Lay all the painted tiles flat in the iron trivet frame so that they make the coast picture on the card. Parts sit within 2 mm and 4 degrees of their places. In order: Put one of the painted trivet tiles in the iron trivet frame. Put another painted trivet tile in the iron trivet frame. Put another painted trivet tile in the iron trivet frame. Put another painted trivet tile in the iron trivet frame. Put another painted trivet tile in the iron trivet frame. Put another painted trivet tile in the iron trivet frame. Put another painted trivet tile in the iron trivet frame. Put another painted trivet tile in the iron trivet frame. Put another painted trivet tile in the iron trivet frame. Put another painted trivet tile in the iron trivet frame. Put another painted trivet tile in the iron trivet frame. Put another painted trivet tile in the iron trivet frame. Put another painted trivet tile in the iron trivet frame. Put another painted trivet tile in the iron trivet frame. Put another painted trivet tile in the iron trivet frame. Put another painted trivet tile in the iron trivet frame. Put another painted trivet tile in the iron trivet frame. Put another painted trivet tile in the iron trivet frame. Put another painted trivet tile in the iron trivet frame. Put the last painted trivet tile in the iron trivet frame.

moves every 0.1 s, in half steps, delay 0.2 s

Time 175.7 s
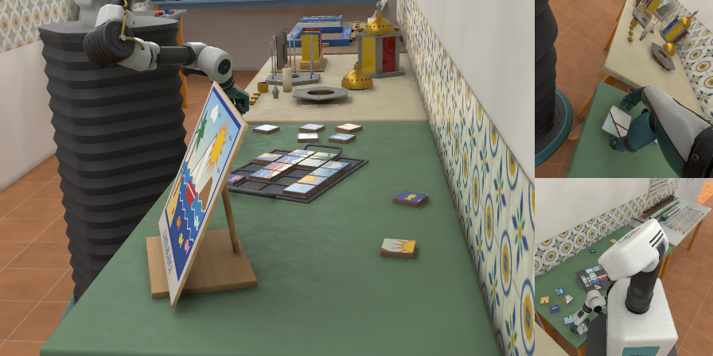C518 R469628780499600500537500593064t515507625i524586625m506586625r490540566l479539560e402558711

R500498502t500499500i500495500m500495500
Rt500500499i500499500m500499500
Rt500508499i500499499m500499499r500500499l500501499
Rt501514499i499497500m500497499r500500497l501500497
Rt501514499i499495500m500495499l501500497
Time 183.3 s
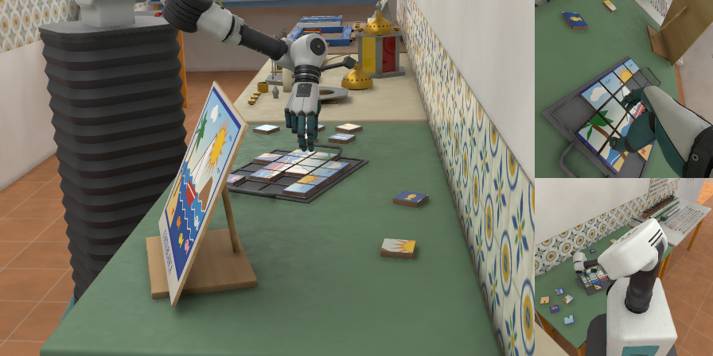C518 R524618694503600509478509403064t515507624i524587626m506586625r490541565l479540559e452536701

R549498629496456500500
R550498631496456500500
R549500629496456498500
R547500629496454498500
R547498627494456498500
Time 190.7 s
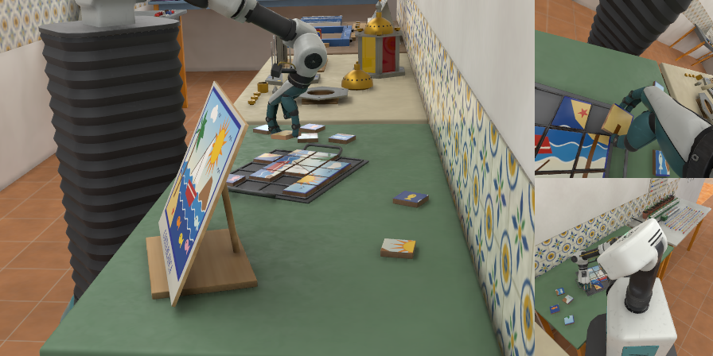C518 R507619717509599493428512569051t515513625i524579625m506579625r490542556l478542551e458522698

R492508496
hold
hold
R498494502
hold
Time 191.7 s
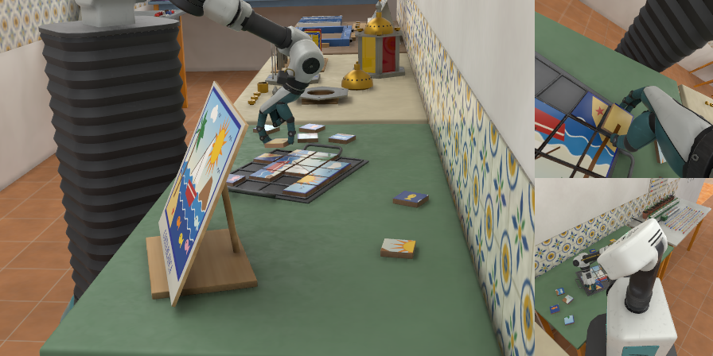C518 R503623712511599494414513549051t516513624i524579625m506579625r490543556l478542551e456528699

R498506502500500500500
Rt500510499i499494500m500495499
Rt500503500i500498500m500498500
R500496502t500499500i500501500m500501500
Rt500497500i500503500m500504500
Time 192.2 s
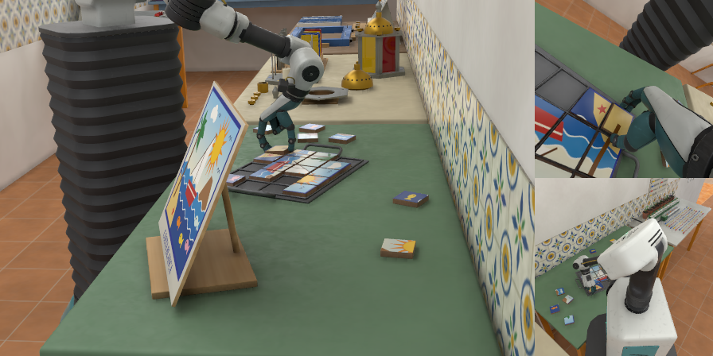C518 R503628713512599494413513548051t516513624i524579625m506579625r490543556l478542551e454535701

Rt500496500i500505500m500505500
Rt500495500i500506500m500506500r500499502l500498503
R498496502t499497500i500504500r500498506l500499503
Rt499499500m500502500r500499504l501498505
R498494502l501499503
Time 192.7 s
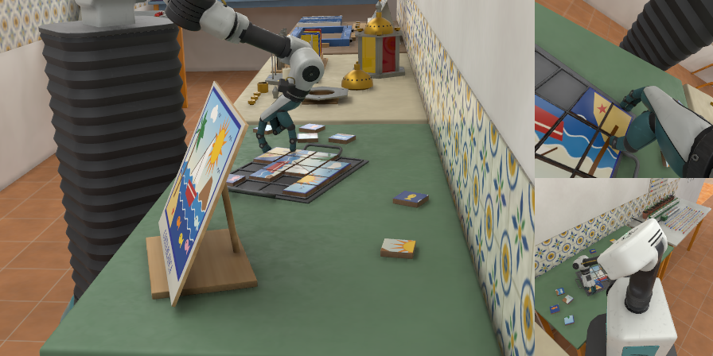C518 R503628713512599494413513548062t516508624i524585626m506585626r490543557l478542551e454535701

R498478506t500501500r500500502
R498462516l500500502
R495450548502504502500r500500502
R490450584502508504500r500500502l500500502
R485464614504510506500l500500502
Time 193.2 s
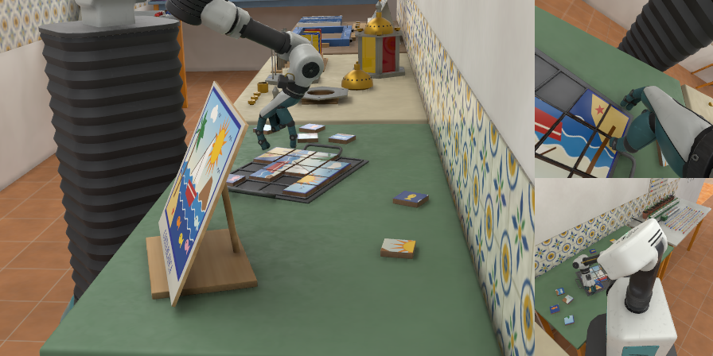C518 R503624714512599494413513548064t515507624i524586626m506586626r490541562l479540556e455530699

R483482628504512508500r500500502
R486494632506512508500
R485498630504512506500r500499501l501499501
R485498630504512506500r500499501
R486498632504512506500
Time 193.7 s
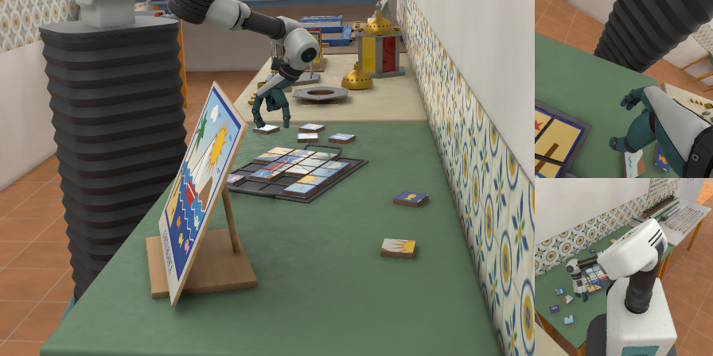C518 R500618741506600496417508555064t515507624i524586626m506586626r490541565l478540559e455534701

R485506628504510506500
R487514622504510504500
R490520588504508504500
R493522550
R496516518
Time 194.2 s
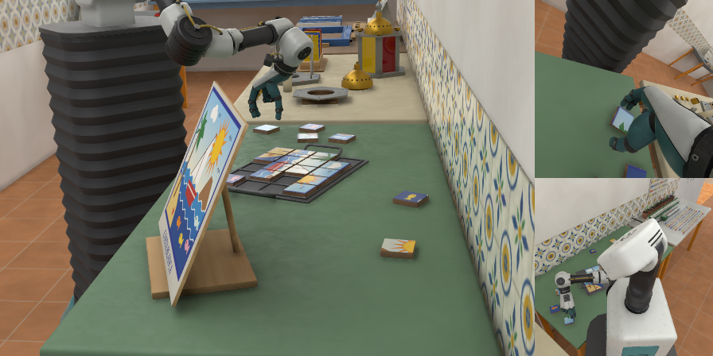C518 R496619772501600499422502563064t515507624i524586626m506586626r490540566l479539560e449560721

hold
hold
hold
hold
hold
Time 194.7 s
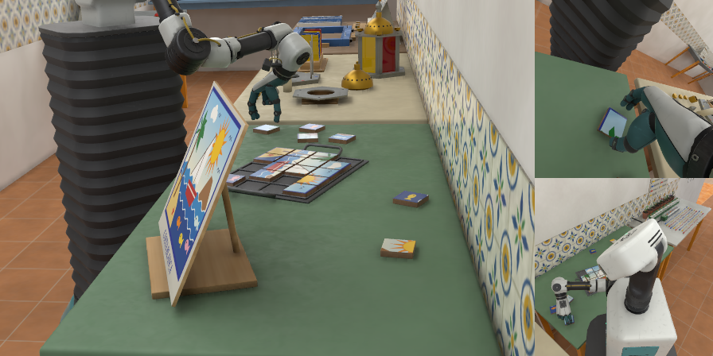C518 R495623779500600500424500564064t515507624i524586626m506586626r490540566l479539560e447566729

hold
R500498502
hold
hold
R500498502
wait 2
R498516502
R500534504
R500538504
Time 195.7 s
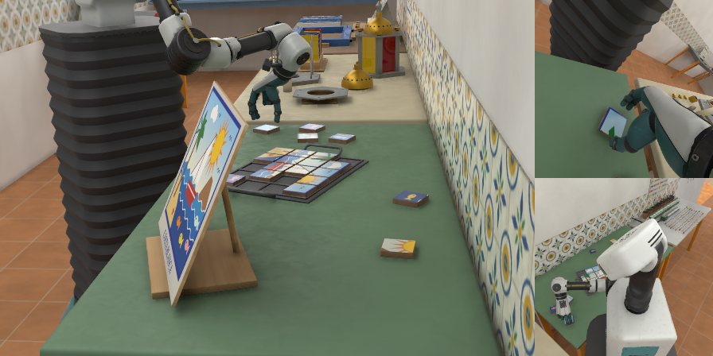C518 R495623779500600500424500564064t515507624i524586626m506586626r490540566l479539560e447566729

R500526504t500505500i500495500m500495500
R498514502
Rt500505500i500495500m500495500
Rt500504500i500495500m500495500
Rt500504500i500495500m500495500
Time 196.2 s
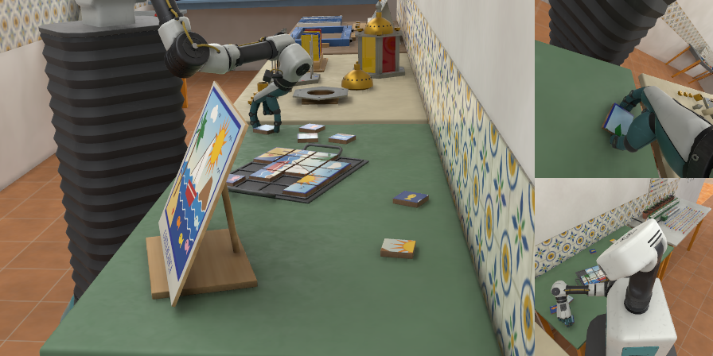C518 R495630779500600500424500564056t515511624i524582626m506582626r490540566l479539560e446569734

Ri500499500m500498500l500500499
Rt500510499i500498499m500497499r500500498l500500498
Rt501514498i499495499m500495498r500500497l501500497
R498494500
R498478500500502500500t501513499i499492500m500492499r500500497l501500497
R504460498500504500500m500492499r500500497
R520446483500520498500t500513499l500500497
R535442465498538498500r499500497
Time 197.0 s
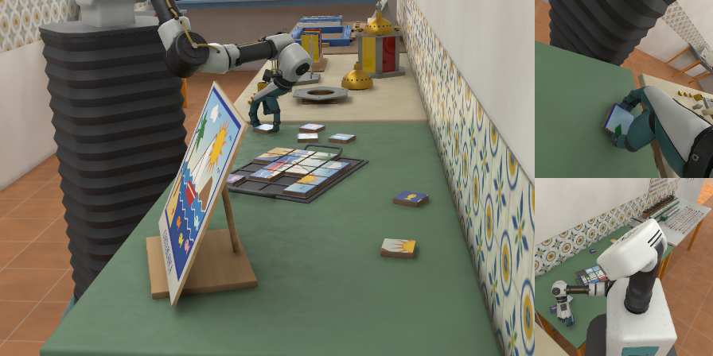C518 R495629779500600500424500565051t516514624i523580625m506580625r491540562l480539556e446569733

R547454449498552498500
R553470445498560500500t501515498r500501497l500501498
R550486443500562500500
R550492443498562498500
R548496441498562498500
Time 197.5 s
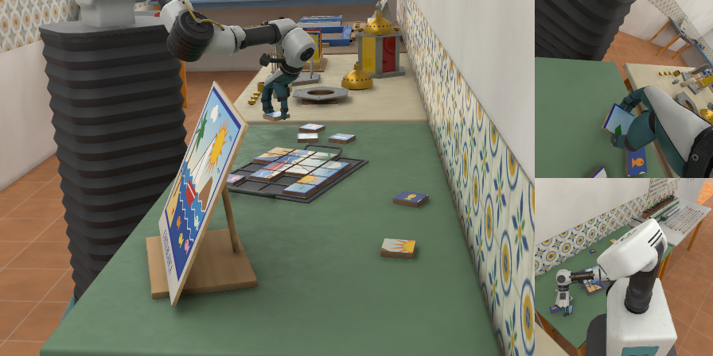C518 R504619770501600498449502586051t515513624i523579626m506579625r490540558l479539553e452553714

R546498443498562498500t501514498r499501499l500501499
R546498441498562498500
R544498439496562500500
R542496439496562500500r500502499l500501500
R540496439496562500500
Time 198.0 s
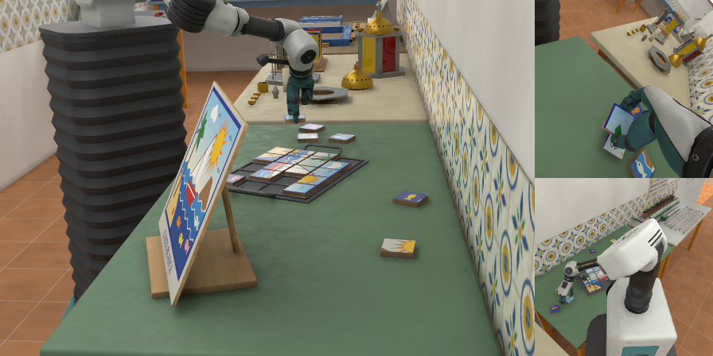C518 R516618755500600496501504600051t515513624i523579626m506579625r490541557l479541551e454534701

R536496439498558500500
R534498441498556500500
R531498445496554500500
R527496449496550500500
R523494455498544500500
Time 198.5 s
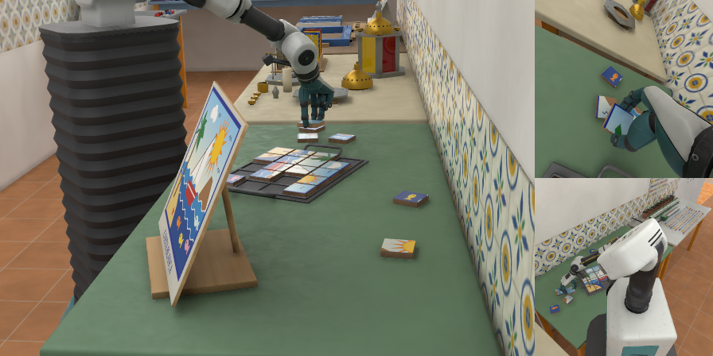C518 R527618739496600495551506586051t515513624i523579626m506579625r490543556l478542551e457521697

R521496457498542500500
R517496460498540500500
R515496460498540502500
R517496458498540502500
R517496456498544502500
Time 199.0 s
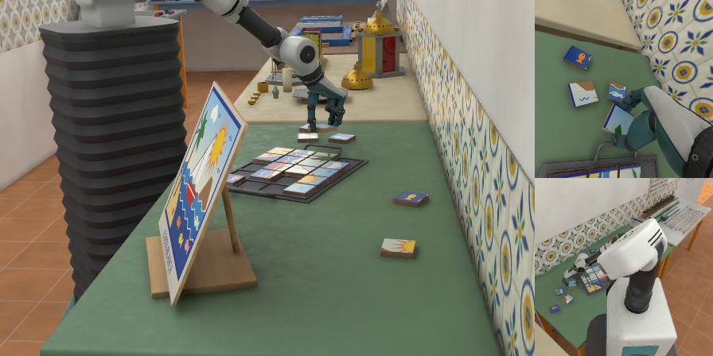C518 R533618727494600495580508560051t515513624i523579626m506579625r490543556l478542551e457518696

R517496452498548502500
R517494446498552500500
R518494439500556500500
R516496434500560502500
R516496432500562502500
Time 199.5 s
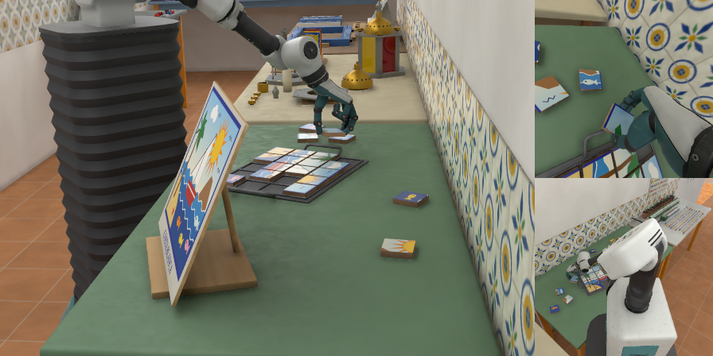C518 R538618715490599497596510525051t515513624i523579626m506579625r490543556l478542551e454521696

R514498432500560502500
R514502428500562502500
R512510432500560504500
R507516450500546502500
R503518472498528502500
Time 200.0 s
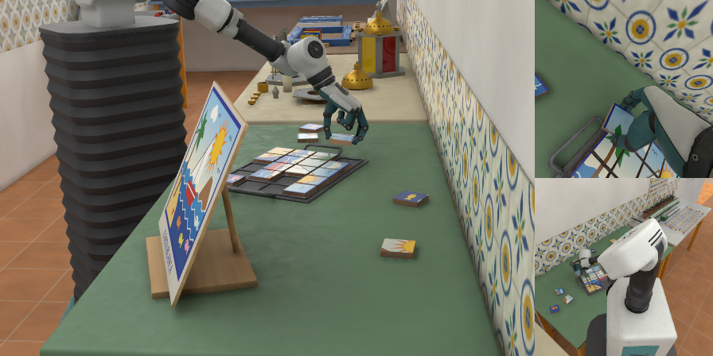C518 R543619697489599504595512473051t515513624i523579626m506579625r490543556l478542551e453529698

R500510488498512500500
hold
hold
R498496502
R498496502
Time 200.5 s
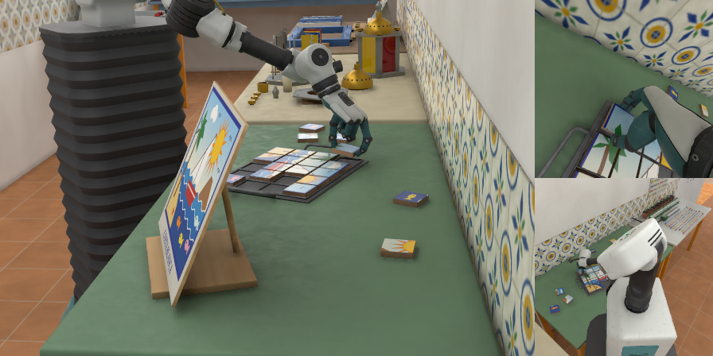C518 R545623689489599507586513451051t515513624i523579626m506579625r490543556l478542551e453539703

hold
hold
hold
R496492504
hold
hold
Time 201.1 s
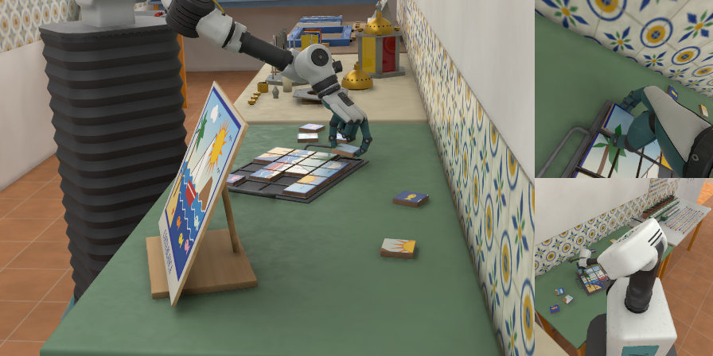C518 R545623689489599507586513451051t515513624i523579626m506579625r490543556l478542551e453539704

R498496502500502500500
hold
hold
R498508500500500498500
R498520498502500498500
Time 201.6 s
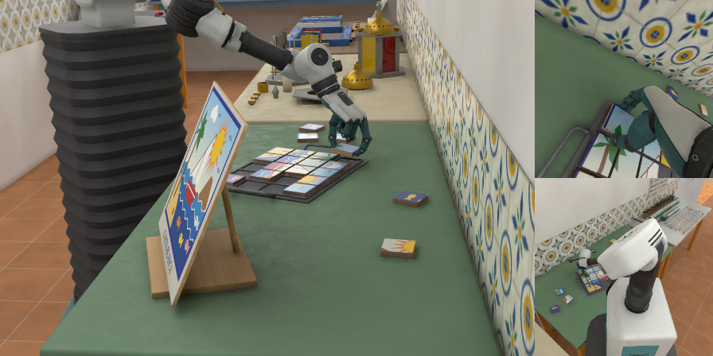C518 R544622689489599507586513451051t515513624i523579626m506579625r490543556l478542551e453539703

R496522500502500498500
R498512502
R498504502
R498502504t501511499i500495499m499495499
R498498502t500504500i500498500m500498500
